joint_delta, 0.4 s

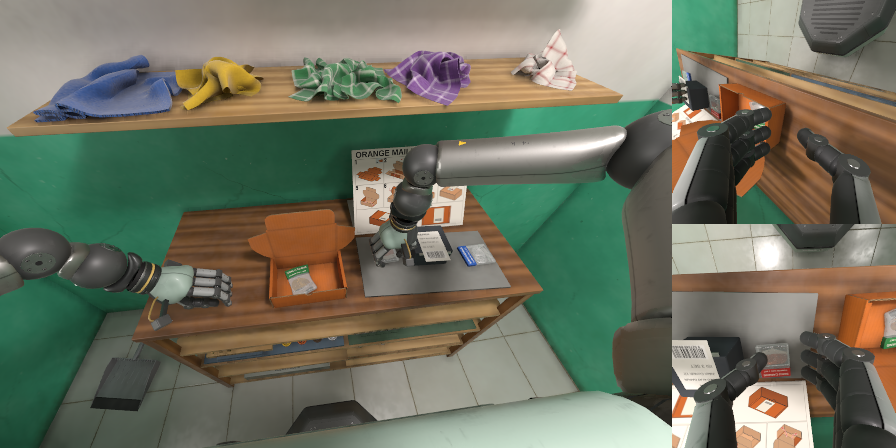R joints 102 41 -115 111 -69 -3 66, 506 -206 942, 9 0 -100, -4 100 0, 38, tips 0 -29 145, 23 27 147, 0 27 147, -23 27 147. L joints 97 78 -115 121 -47 15 51, 424 237 956, 7 -58 -81, -10 81 -58, 30, tips 0 25 145, 23 -23 146, 0 -23 147, -23 -23 146. Torso joints 784. Base. Head -7 48. Camera 132 -9 1509, 66 -8 -74, -12 -99 0

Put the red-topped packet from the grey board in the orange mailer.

R483492478406581424399499t500500500i500500500m500500500r500500500 L502501501502498500501501t500501500i500500500m500500500r500500500 T499 B500500500
